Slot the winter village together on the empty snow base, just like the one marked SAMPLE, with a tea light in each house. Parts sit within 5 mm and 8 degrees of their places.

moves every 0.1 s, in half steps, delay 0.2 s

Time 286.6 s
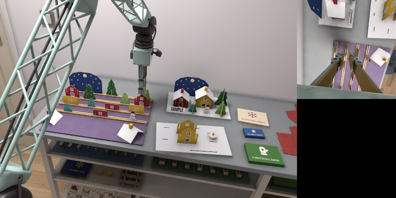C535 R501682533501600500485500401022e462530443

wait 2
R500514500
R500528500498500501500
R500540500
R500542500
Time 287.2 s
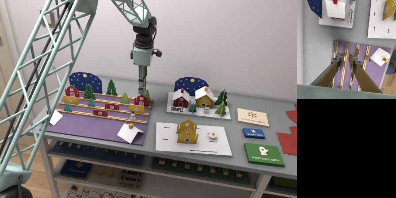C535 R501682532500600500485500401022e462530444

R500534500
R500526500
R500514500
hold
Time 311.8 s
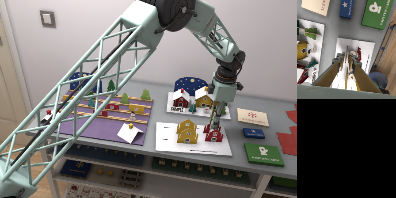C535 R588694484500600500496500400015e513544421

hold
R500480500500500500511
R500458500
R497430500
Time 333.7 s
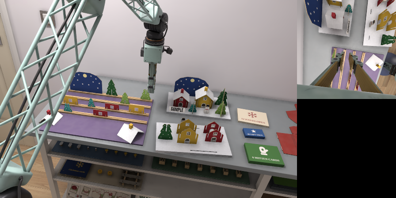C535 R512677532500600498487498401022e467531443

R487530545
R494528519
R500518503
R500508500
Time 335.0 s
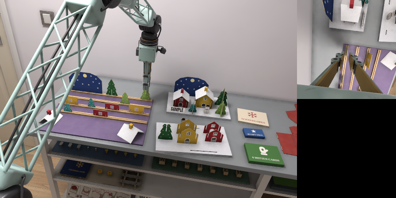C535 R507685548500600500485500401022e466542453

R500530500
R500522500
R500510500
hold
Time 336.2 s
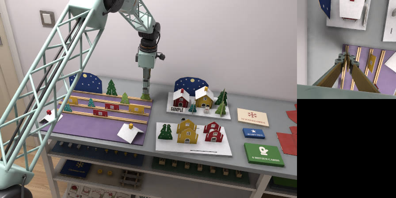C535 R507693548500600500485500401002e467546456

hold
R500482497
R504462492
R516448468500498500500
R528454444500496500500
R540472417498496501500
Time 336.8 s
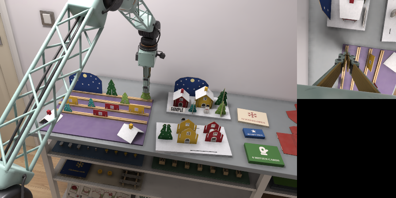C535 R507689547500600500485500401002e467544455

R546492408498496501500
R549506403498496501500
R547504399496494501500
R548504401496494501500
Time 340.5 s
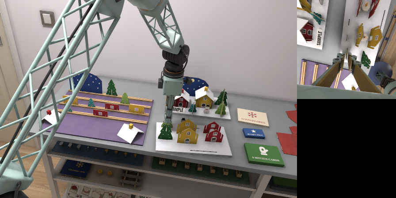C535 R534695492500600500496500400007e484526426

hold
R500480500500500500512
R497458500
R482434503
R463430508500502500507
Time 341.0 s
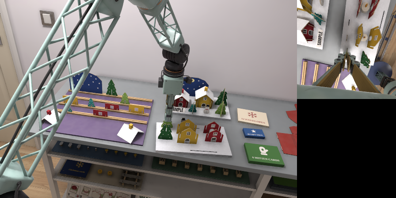C535 R534692492500600500496500400009e483525426

R431450512
R406478516498502501500
R394498520498502501500
R390502518498502501500
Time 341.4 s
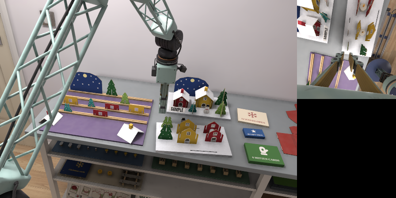C535 R523680494501600500495501400023e475517421

R390502518500502503500
R392504519500504503500
R392506519
R389504519
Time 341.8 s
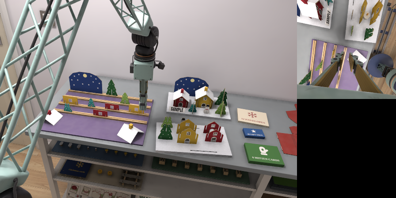C535 R501680498502600500493500400023e462513423

R390504518501502504500
R392502519501504504500
R392504519
R392504519501502504500
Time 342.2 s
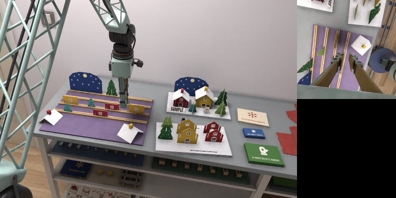C535 R478681502502600500491500400023e450511425

R392504519501502504500
R392504519
R389504519501502504500
R389504519501504504500
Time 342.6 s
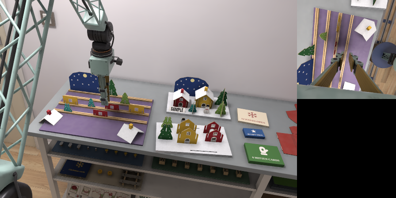C535 R455682506502600500489500401023e437510427

R390504518
R392506519500502503500
R392506519501502504500
R394506520501502504500
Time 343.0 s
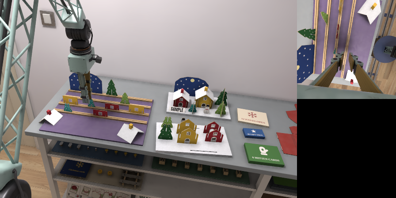C535 R432682509502600500487500401023e425510430

R411508515501502504500
R428516514
R459522509
R482524503
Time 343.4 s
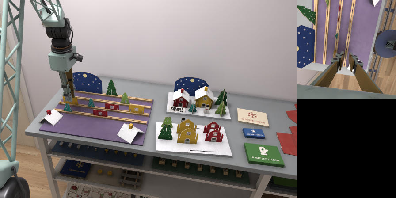C535 R411684513502600500486500401023e413512433

R497516500501502504500
hold
R502500499
hold
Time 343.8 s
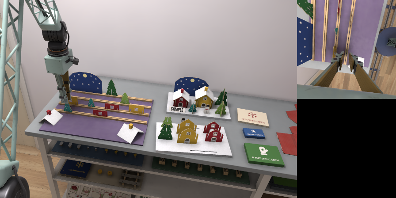C535 R407688514501600500485500401022e410515436

hold
hold
hold
R500512500
R500526500
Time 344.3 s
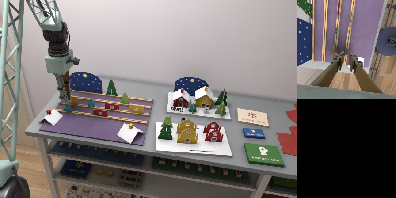C535 R407688514500600500485500401022e411514436

R500536500
R500536500
R500532500
R500524500
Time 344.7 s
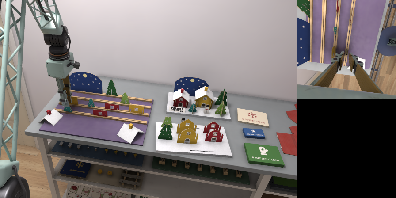C535 R407693514500600500485500401023e411517438

R500510500
hold
hold
R500500500500498500478
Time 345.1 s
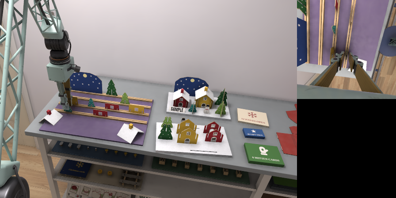C535 R407697514500600500485500401023e411519442

hold
hold
hold
hold
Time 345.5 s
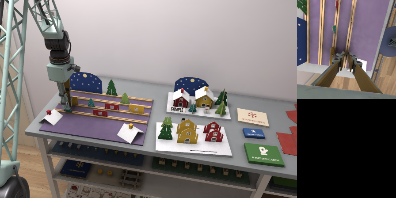C535 R407697514500600500486500401011e411519442

hold
hold
hold
R500480500
R504458499
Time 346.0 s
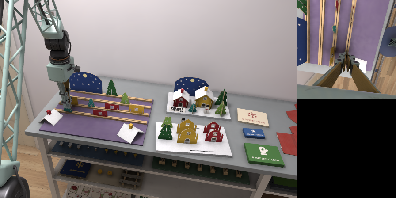C535 R407697514500600500486500401001e411519442

R520436497
R542430496
R571442491
R596464488497498500500
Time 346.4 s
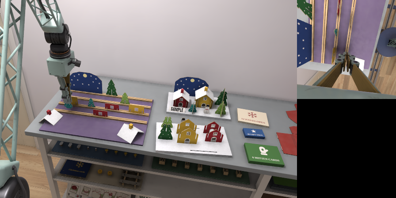C535 R410688513500600501486501401001e412515437

R609486488
R610494487
R610496487499498496500
R610496487499498496500
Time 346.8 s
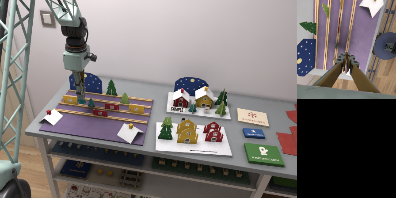C535 R430681511499600500487500401001e422510430

R612496485499498496500
R612498485
R609496485499498496500
R610496487
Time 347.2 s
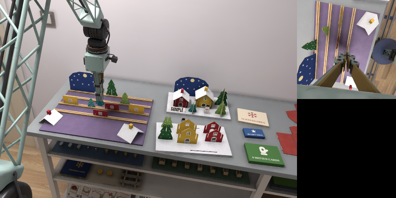C535 R453680508499600500488500401001e435510428

R610496487499498496500
R610498487
R609498485499498496500
R612496485
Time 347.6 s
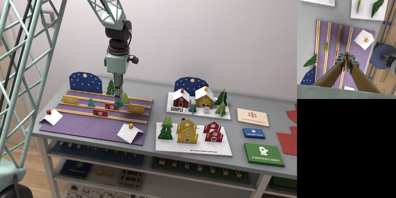C535 R476678505499600500490500401001e447511426

R612496485500498497500
R610496487500498497500
R610498487499498496500
R610496487499498496500
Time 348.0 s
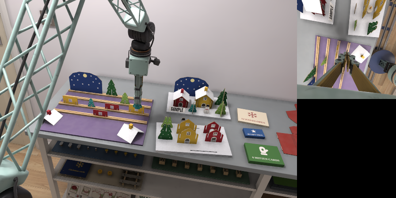C535 R500677502498600500491500400001e459513424

R610498487499498496500
R610496487499498496500
R610498487499498496500
R610496487
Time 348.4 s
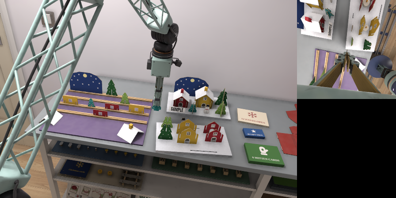C535 R523676499499600500493500400001e471517423

R610496487500498497500
R610498487
R610504487502498496500
R606514488501498494500
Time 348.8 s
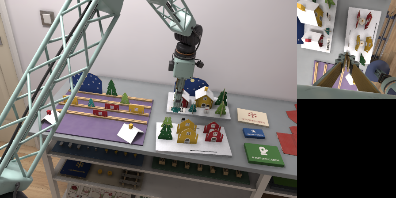C535 R549675496498600499494499400001e487524421

R592534488499498496500
R572556493
R546572495
R523570497
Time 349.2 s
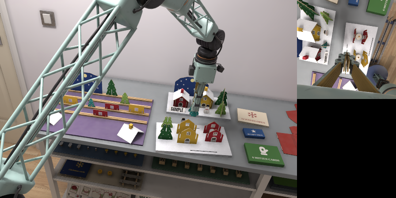C535 R567679493498600499496499400001e497531422

R506554501
R500538503502498496500
R498518501
hold
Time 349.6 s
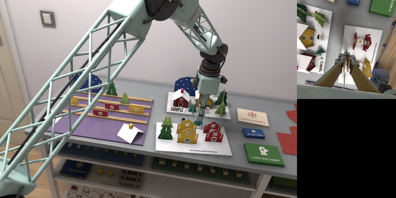C535 R571693493500600499496499400001e504540425

hold
hold
hold
hold
hold
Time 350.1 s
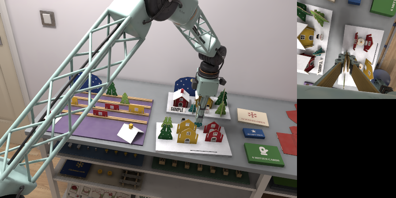C535 R571694493500600500497500400001e504540425

R500504500
R500508503500502500500
R500512503
R500512500
R500514500
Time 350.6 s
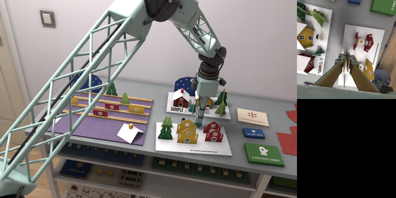C535 R571695493500600500496500400001e504540426

R500514500
R500512500
R500510500
hold
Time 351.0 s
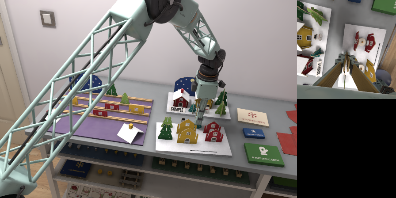C535 R571698493500600500496500400001e505541426

hold
R500504500500500500510
hold
hold
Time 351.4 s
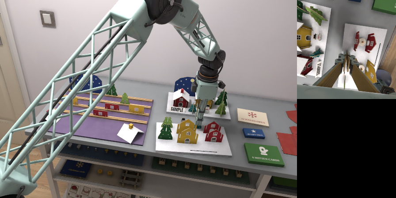C535 R571698493500600500496500400001e505542427

R500502500
hold
R500498500500500500492
R500500500
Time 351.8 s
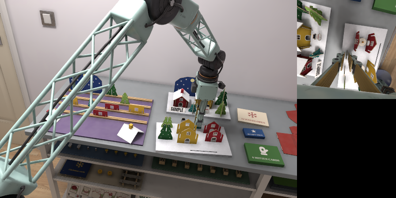C535 R571699493500600500496500400016e505542427

hold
hold
hold
R500482500500500500511
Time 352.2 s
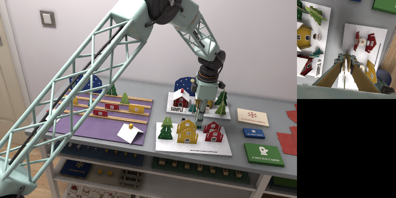C535 R571699493500600500496500400006e505542427

R497458502
R485432504
R469422509500500500512
R440430517500502500500
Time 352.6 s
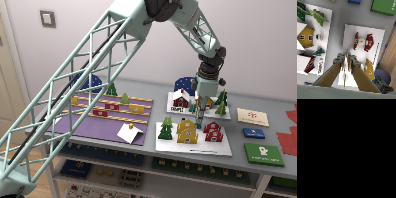C535 R571693493500600500496500400016e504540426

R418450527498504501500
R403480531498504501500
R397498533498504501500
R394506532500504503500
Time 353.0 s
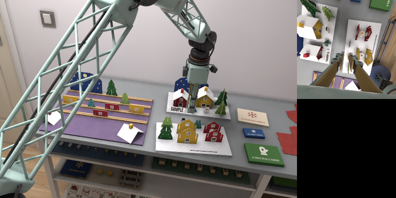C535 R557680498501600500494500400022e494530423

R394508532500504503500
R396508531500504503500
R394508532500504503500
R396506531500504503500
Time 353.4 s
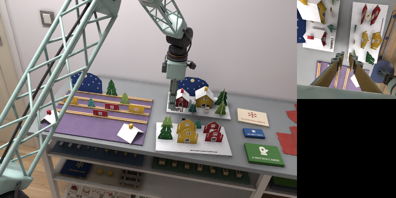C535 R535682504501600500491500400022e481525427

R397506533500504503500
R395508534501504504500
R399508532501504504500
R414512525
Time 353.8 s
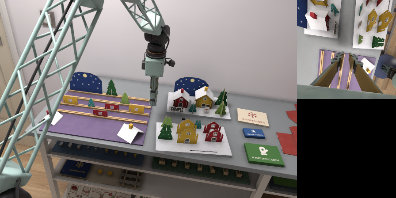C535 R513683511502600500488500401022e469523431

R433518521500502503500
R462524513
R484526505
R497516500
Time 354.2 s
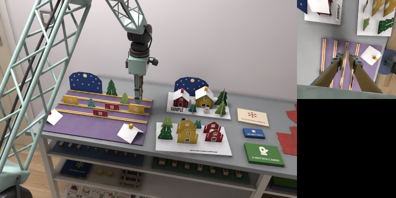C535 R496686516502600499485499401022e460522436

R500506500
hold
hold
hold
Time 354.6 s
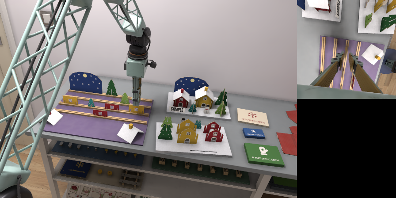C535 R495689517500600499485499401022e460524438

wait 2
R500512500
R498524501
R498534501
R500532500
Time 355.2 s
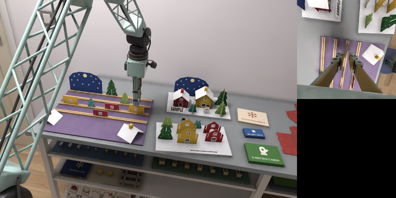C535 R495689517500600500485500401022e460524438

R500528500
R500520500503502500500
R500510500
hold
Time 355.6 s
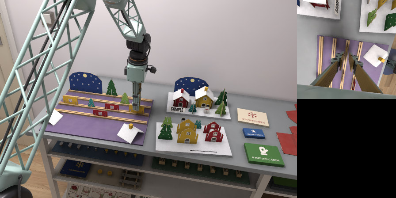C535 R495696517500600499485499401022e462528441

hold
R500498500500500500478
hold
hold
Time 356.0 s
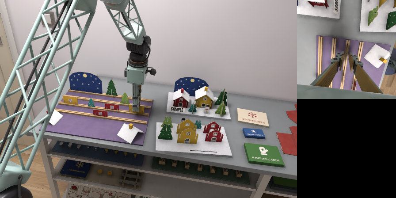C535 R495698517500600500485500401022e462528442

hold
hold
hold
hold
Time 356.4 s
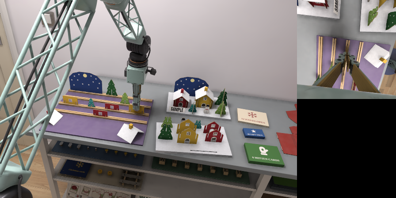C535 R495697517500600500485500401001e462528441

hold
R502482499
R503462498500496500500
R514442489500488500500
R530438483500480500500
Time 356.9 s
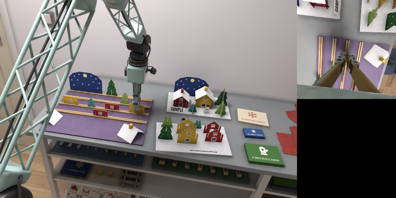C535 R495695517500600500485500401001e462527441

R544448472498472501500
R550468467498466501500
R555480466497464500500
R555478466499464498500
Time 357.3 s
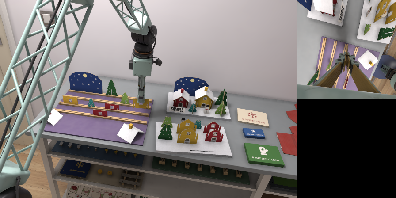C535 R502684512500600501502501400001e462521433

R555478466499464498500
R555478466499462498500
R555478466499462498500
R553478465499464498500
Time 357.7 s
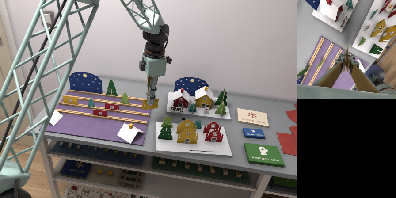C535 R514679505499600501529501404001e468519427

R552478466499464498500
R555478466499464498500
R555478466499464498500
R555478466499462498500
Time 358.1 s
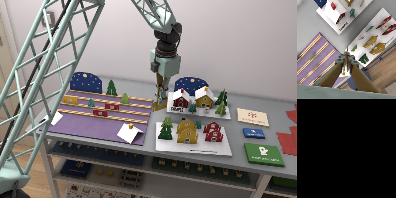C535 R525674498499600501554501416001e473517421

R553476467499462498500
R555476466498464497500
R555478466498464497500
R555478466499464498500
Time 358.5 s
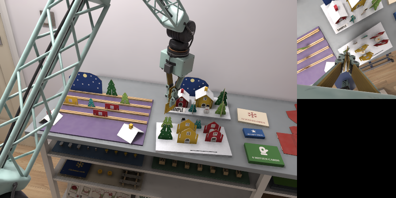C535 R537669491499600501576501434001e477515416

R555478466499464498500
R552478466499464498500
R552478466499464498500
R555478466499464498500
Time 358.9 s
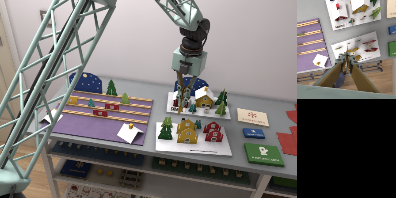C535 R548665484499600501590501457001e482515411

R555478466499462498500
R553488467499464498500
R542518473499472498500
R530554483499480498500
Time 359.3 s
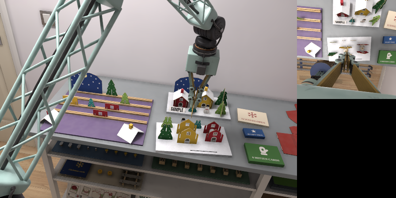C535 R561660475499600501599501487001e488515405

R514574492
R505570496
R500552500
R497532500
